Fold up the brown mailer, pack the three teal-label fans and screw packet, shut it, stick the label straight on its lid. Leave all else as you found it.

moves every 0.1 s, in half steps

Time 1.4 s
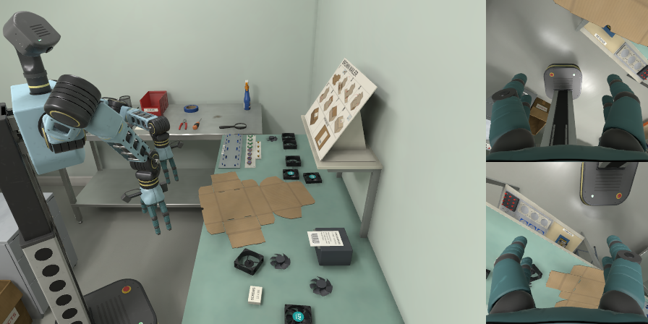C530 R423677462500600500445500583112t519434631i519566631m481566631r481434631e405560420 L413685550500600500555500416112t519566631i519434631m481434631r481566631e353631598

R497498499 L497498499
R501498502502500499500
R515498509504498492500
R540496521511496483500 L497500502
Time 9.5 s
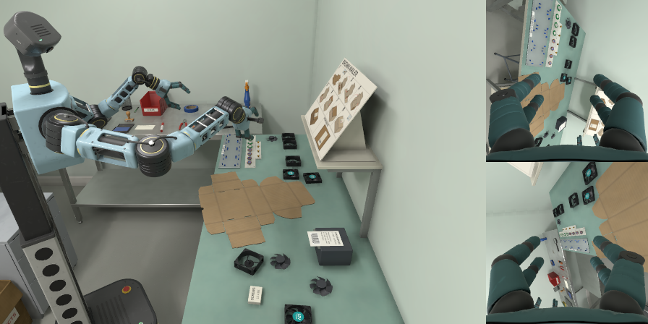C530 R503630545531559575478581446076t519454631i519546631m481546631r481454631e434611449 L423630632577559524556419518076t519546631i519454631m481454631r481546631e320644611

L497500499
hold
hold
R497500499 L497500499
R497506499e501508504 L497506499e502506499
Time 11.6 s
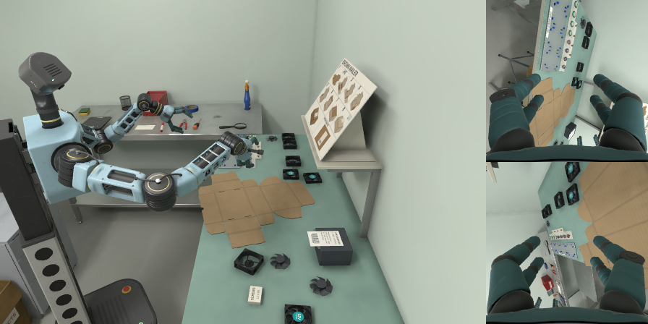C530 R503663545531559575478581446076t519454631i519546631m481546631r481454631e434642449 L423662632577559525556419518076t519546631i519454631m481454631r481546631e320676609

R497552499e501554504 L497554499e503554501
R497552499e501556504 L497554499e503554501
R497552499e501556504 L497554499e503554501
R497552499e501556504 L497552499e503554501
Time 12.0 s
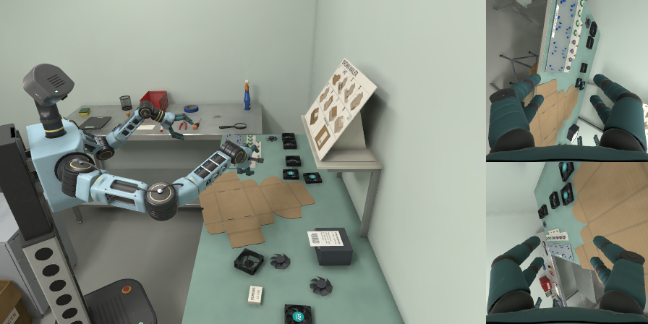C530 R503672545531559575478581446076t519454631i519546631m481546631r481454631e434651449 L423671632577559525556419518076t519546631i519454631m481454631r481546631e320685609

R497554499e501556504 L497552499e503554501
R497554499e501556504 L499552498e503554501
R497554499e501556504 L499554498e502554499
R497550499e501554504 L497552499e502554499
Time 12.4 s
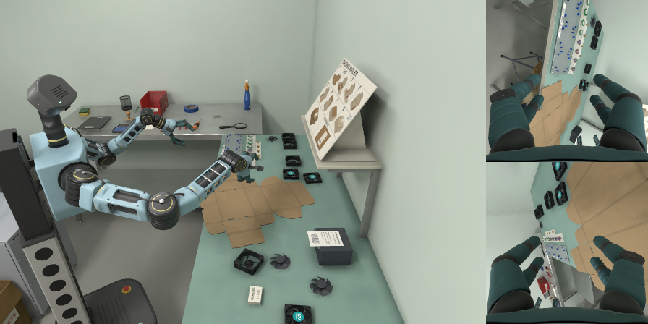C530 R503681545531559575478581446076t519454631i519546631m481546631r481454631e434660449 L423680632577559525556419518076t519546631i519454631m481454631r481546631e320694610

R497550499e501552504 L497550499e503554501
R497544499e501552504 L497546499e506552501
R497536499e502548506 L497538499e507546503
R497524499 L497526499e507532503
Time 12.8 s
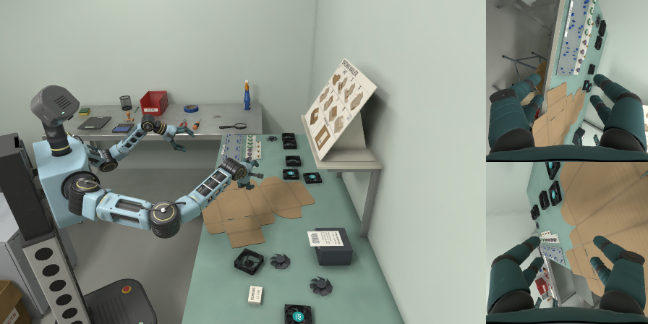C530 R503688545531559575478581446076t519454631i519546631m481546631r481454631e434668449 L423688632577559525556419518076t519546631i519454631m481454631r481546631e320703610

hold
hold
hold
hold
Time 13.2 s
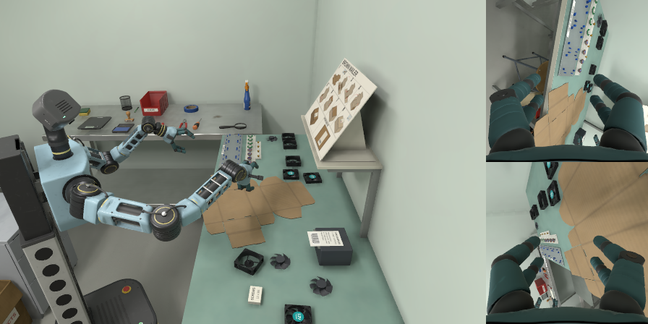C530 R503690545531558575478581446076t519454631i519546631m481546631r481454631e434671449 L422690632577559525556419518076t519546631i519454631m481454631r481546631e321705610

B502502496
B509507485
B518515469
B527521454
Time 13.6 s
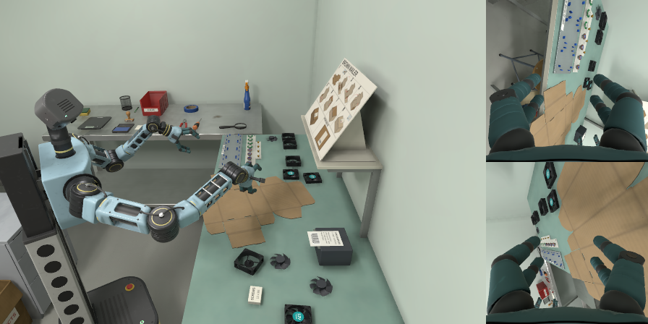C530 R507690540535558573474581448076t519454631i519546631m481546631r481454631e433671449 L432689631578559520557419514076t519546631i519454631m481454631r481546631e327705614

L502504506 B534527443
B540530434
B544533428
B545533426
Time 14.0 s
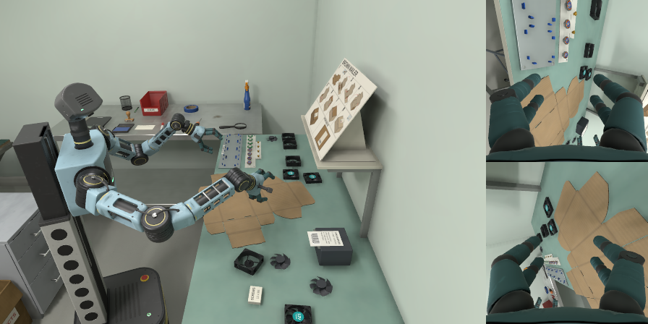C530 R519690523549559565464581453076t519454631i519546631m481546631r481454631e429671447 L463690627581559504559419503076t519546631i519454631m481454631r481546631e355705630

B544532428
B540530433
B535527441
B528522452
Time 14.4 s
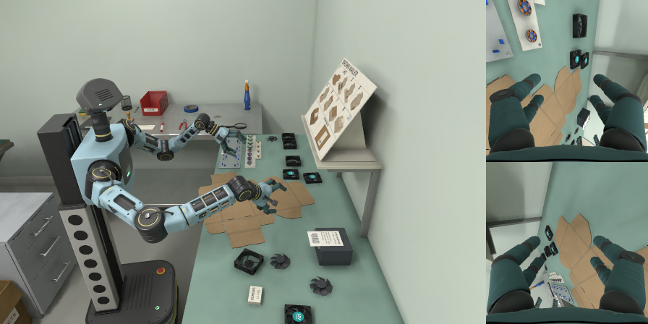C530 R527690505560559554456581461076t519454631i519546631m481546631r481454631e424671447 L492690617580559489559419492076t519546631i519454631m481454631r481546631e388705641

B520515466
B511508482
hold
hold
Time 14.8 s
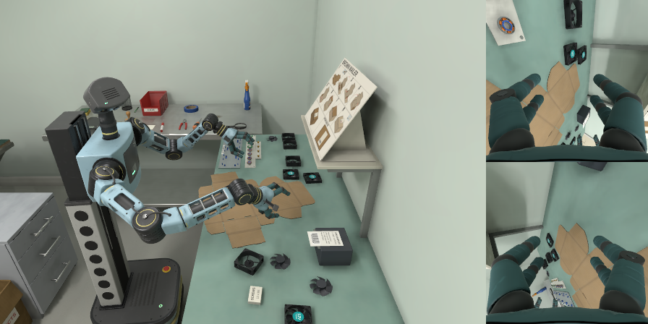C530 R529690499563559551454581463076t519454631i519546631m481546631r481454631e422671447 L499690614579559485558419489076t519546631i519454631m481454631r481546631e399705643

hold
hold
hold
hold
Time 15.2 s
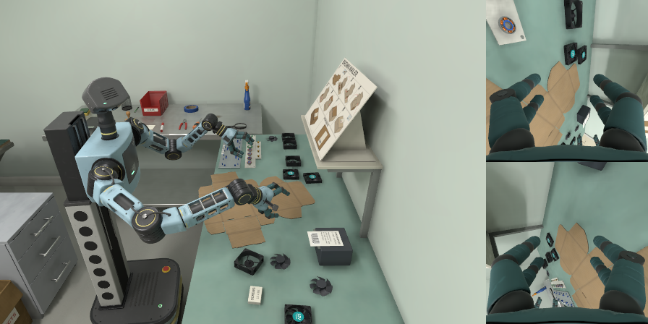C530 R529690499563559551455581463076t519454631i519546631m481546631r481454631e422671447 L499690614579559486558419489076t519546631i519454631m481454631r481546631e399705643

hold
hold
R496516508 L500518493
R494538516 L505538485
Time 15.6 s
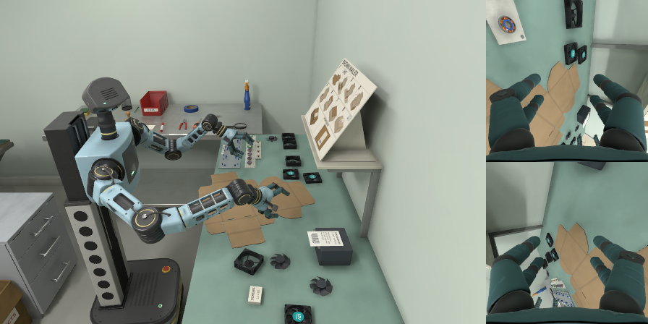C530 R528691500563559551454581463076t519454631i519546631m481546631r481454631e422671447 L499691613579559485558419489076t519546631i519454631m481454631r481546631e399705643

R492564524 L510564475
R491580530 L512580471500502500500
R489588531 L511588466
R488588529500502500500 L511588469499502498500
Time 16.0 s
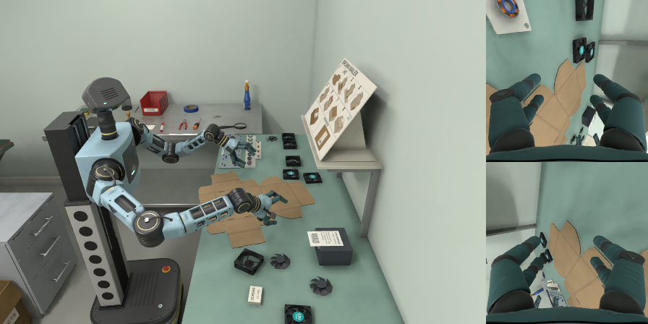C530 R527704504563558551455581463076t519454631i519546631m481546631r481454631e421675448 L501704608579559485558419489076t519546631i519454631m481454631r481546631e396709640

R490576521 L505580475
R490564514 L500566486
R487546506 L492550491
R481534503 L485534491
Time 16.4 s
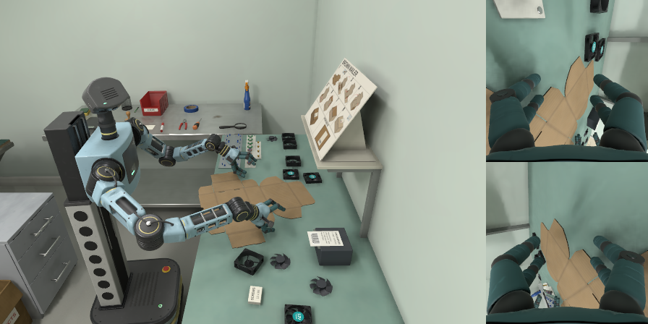C530 R526715506563559551454581464076t519454631i519546631m481546631r481454631e421680448 L502715605579559484558419489076t519546631i519454631m481454631r481546631e392712638

R479518502 L482518490
R477508501 L482510490500502500500
R466502496500504500500 L483504489500516500500
R450502490498510501500 L486502485500532500500e496492519
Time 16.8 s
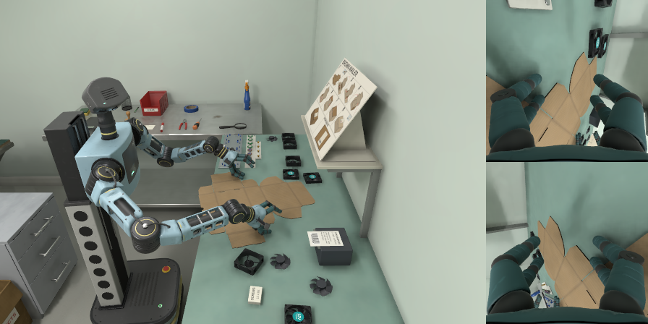C530 R522716506564558550454581464075t519454631i519545631m481545631r481454631e418680446 L499716604579558481557419486074t519546631i519456631m481456631r481546631e389714639

R425500485498516501500 L488502482501552502500e501480531
R409500481500522500500i500502500 L487500477500566500500i500497500m500496500
R397500479500524500500m500504500 L487500473498574501500i500496500
R392500478500526500500i500503500 L486500471498578501500i500495500m500494500
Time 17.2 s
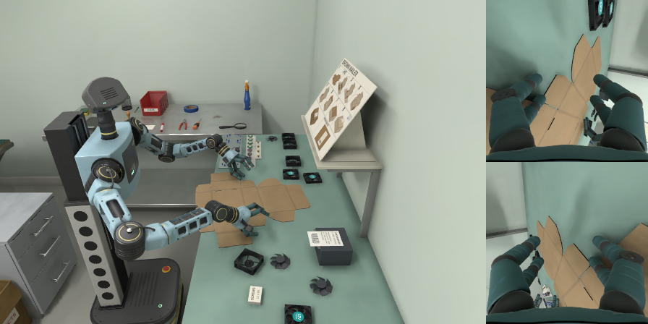C530 R508716502570559542450581469075t519454631i519545631m481543631r481454631e409678437 L497716599567559456549420467073t519546631i519457631m481457631r481546631e390710644

R392500478500526500500m500505500 L487500470498580501500i500495500m500493500
R395500478501524502500 L487498473497578499500i500494500
R411500485501514502500m500506500 L477498477497564499500m500493499
R431500493501502502500i500503500 L468498485497544499500i500494500m500492499
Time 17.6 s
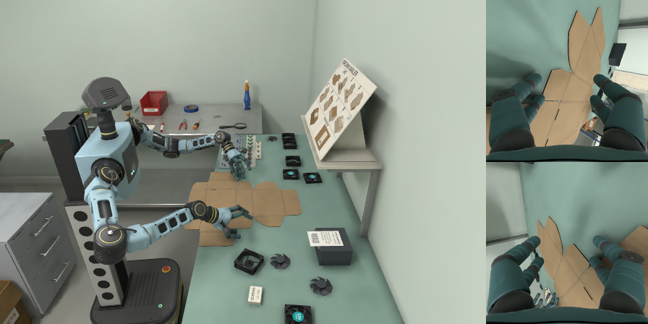C530 R492716499574559533447581476075t519454631i519545631m481544631r481454631e397674429 L494716595545559433532420450075t519546631i519455631m481455631r481546631e397704646

R450500500500496500500m500506500 L464500493497526499500i500494500e496504501
R463500503500494500500 L467500498497514499500m500493499
Ri500503500m500507499 L476502499i500494499
R488502500i500503500 L487502499500504500500m500493499
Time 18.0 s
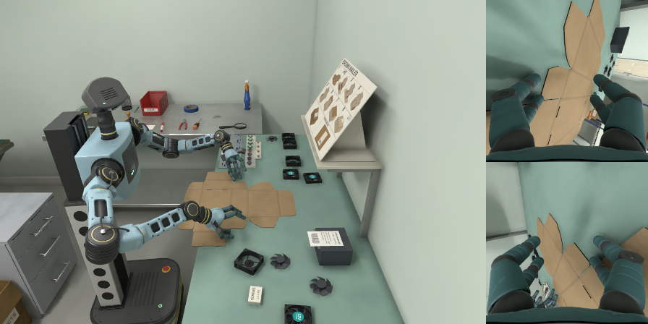C530 R487716499573558535448581474076t519454631i519546631m481545632r481454631e393671427 L490716594539558429527419448076t519546631i519454631m481454631r481546631e396705646

Ri500503500m500507499
R497502499
Ri500504500 L496502501
Rm500508499
R501494497t500512500i500490500m500491500r500513500 L496498505497500499500t500488500i500510500m500510500r500488500
R506484494500502500500i500489500m500489500 L496488512492500498500i500512500m500512500
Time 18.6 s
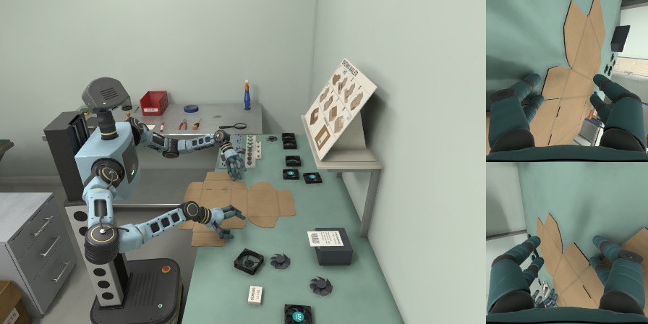C530 R486716499573559535447581474072t519456631i519545632m481544631r481456631e392671427 L489716594539559429527419448073t519543631i519455631m481455631r481544631e395705646

R515464483500504500500t500512500m500489500r500512500 L498476523487498494500t500488500i500512500m500512500r500488500
R521444470500506500500t500510500i500489499m500489499r500511500 L498462533482498490500t500488500i500512500m500512500r500488500
R526432449501506502500t500505500i500495499m500495499r500505500 L481464537479498490500t500488500i500512500m500512500r500488500
R528424429505504504500t500505500i500495500m500495500r500505500 L453474534478498488500t500490500i500512500m500512500r500488500
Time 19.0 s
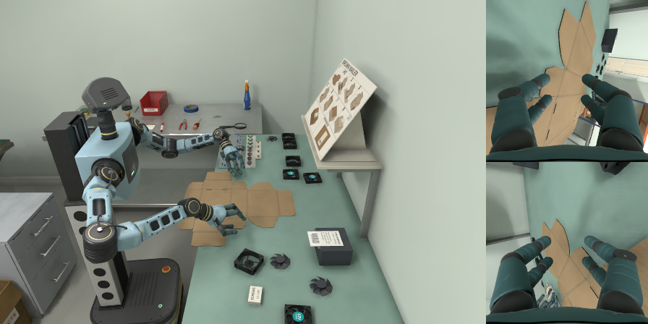C530 R489709495574559534446581476045t519470631i519532631m481531631r481470631e392668426 L489711598542551424524414456041t519527631i519470631m481470631r481529631e393705648

R529434431519506514500t500501500i500499500m500499500r500501500 L419492527477500487500t500495500i500505500m500505500r500495500
R525454455539512530500t500507498i500489498m500489498r500511498 L392504521477500487500t500497500i500505500m500505500r500496500e382538518
R523476485557516544500t500501500i500497500m500497500r500502500 L377510517477500487500t500494499i500509498m500509498r500491498e367538509
R521492503568520553500t500508498i500488497m500488497r500512497 L371514515478500488500t500499500i500503500m500503500r500498500e360534499
